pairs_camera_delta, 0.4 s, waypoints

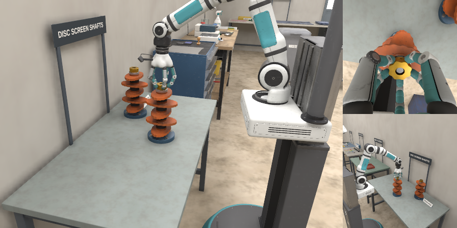R -46 -141 1336, -3 91 41, 83 -21 52, 46, tips 0 -31 146, 29 -10 146, 18 26 146, -18 25 146, -30 -10 146. Base. Camera 703, 2 -91 -41

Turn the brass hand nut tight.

position x=+0 y=-2 z=+0 rotation rx=-0.9 ry=+37.3 rz=+16.5 grip=+3 thumb thumb_x=+0 thumb_y=-2 thumb_z=-1 index index_x=+1 index_y=+0 index_z=+0 middle middle_x=+1 middle_y=+2 middle_z=+0 ring ring_x=+0 ring_y=+1 ring_z=+0 little little_x=-1 little_y=+0 little_z=+0 | base forward=+0 left=+0 turn_left=+0.0
